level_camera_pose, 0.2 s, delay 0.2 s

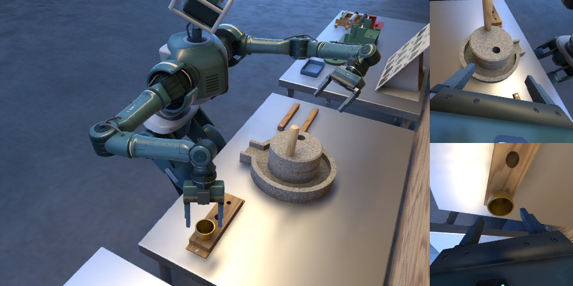R -24 794 663, 0 94 -35, 100 0 1, 78. L 411 653 1098, -64 67 -38, -50 0 86, 110. Base. Camera 887, 0 61 79, 100 -1 0
R494698416500594465600500501078 L603663524436567462450500586110 B500500500

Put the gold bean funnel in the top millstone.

R495706416501594465600499501054
